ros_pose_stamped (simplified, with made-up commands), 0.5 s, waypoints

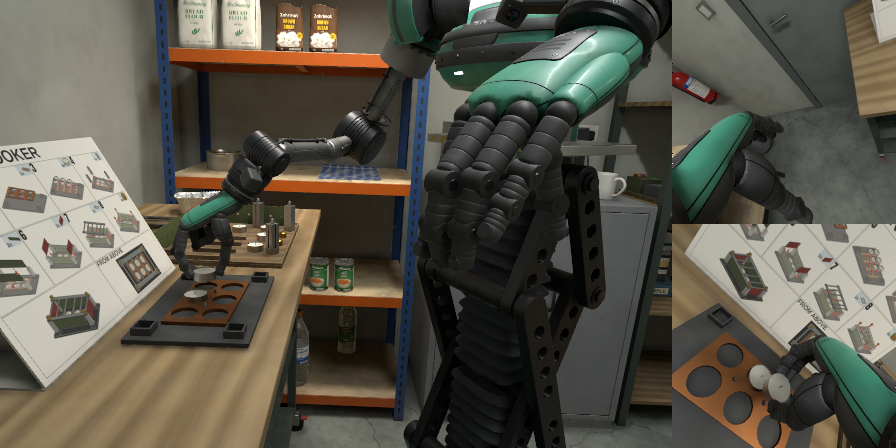R 468 -207 922, -1 -1 -100, 93 -38 0, 31, tips 15 23 124, 24 70 125, 6 69 125, -10 42 56, -22 42 51. L 393 337 1113, 0 1 -100, -100 1 0, 96, tips 15 12 123, 21 -106 124, 4 -106 125, -13 -107 122, -28 -104 102. Base. Camera 639 547 1191, -48 -85 -24, -87 48 3
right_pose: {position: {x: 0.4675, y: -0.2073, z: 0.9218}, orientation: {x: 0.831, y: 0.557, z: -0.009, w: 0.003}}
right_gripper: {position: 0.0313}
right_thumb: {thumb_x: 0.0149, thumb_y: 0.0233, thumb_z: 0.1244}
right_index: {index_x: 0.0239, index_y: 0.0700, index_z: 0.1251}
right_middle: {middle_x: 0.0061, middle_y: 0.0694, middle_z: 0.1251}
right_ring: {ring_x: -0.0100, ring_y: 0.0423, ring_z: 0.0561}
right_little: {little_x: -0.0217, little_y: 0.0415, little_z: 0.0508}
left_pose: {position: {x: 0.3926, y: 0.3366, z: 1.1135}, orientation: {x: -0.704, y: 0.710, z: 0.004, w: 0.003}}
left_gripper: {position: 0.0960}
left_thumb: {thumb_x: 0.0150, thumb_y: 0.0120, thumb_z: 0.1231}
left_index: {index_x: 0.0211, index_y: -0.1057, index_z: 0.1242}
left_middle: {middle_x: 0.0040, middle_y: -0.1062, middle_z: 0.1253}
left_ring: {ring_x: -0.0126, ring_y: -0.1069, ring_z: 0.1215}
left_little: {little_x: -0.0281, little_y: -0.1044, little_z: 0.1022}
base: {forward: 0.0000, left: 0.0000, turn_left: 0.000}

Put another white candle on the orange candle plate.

right_pose: {position: {x: 0.5145, y: -0.1475, z: 0.9060}, orientation: {x: 0.807, y: 0.590, z: -0.005, w: 0.004}}
right_gripper: {position: 0.0164}
right_thumb: {thumb_x: 0.0159, thumb_y: 0.0356, thumb_z: 0.1216}
right_index: {index_x: 0.0231, index_y: 0.0641, index_z: 0.1245}
right_middle: {middle_x: 0.0060, middle_y: 0.0647, middle_z: 0.1242}
right_ring: {ring_x: -0.0105, ring_y: 0.0418, ring_z: 0.0567}
right_little: {little_x: -0.0213, little_y: 0.0415, little_z: 0.0508}
left_pose: {position: {x: 0.3926, y: 0.3366, z: 1.1134}, orientation: {x: -0.704, y: 0.710, z: 0.003, w: 0.002}}
base: {forward: -0.0001, left: 0.0001, turn_left: 0.000}
